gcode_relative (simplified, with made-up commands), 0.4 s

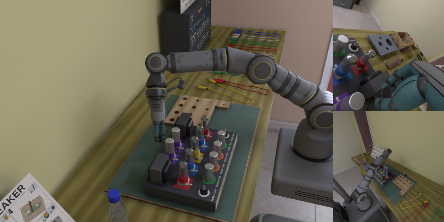R 517 266 165, 0 0 -100, -28 96 0, 15, tips 13 24 104, 18 51 105, 3 53 106. Base. Camera 194 988 781, 32 -77 -55, -94 -35 -5

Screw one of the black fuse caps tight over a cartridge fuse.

G91 G1 X-74.9 Y40.1 Z7.9 A-0.2 B0.3 C16.2 S0.8
